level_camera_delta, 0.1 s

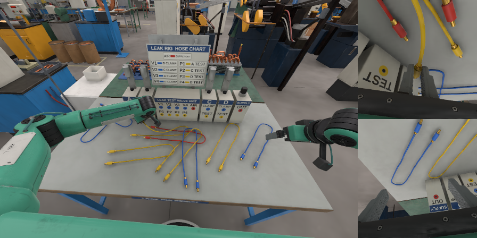R 410 414 306, 4 87 50, -100 0 7, 110. L -220 572 550, -34 87 36, -73 -1 -68, 14. Base. Camera 1462, 0 71 70, 100 0 0

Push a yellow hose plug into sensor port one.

R500500500 L542497506500540499486 B500500500
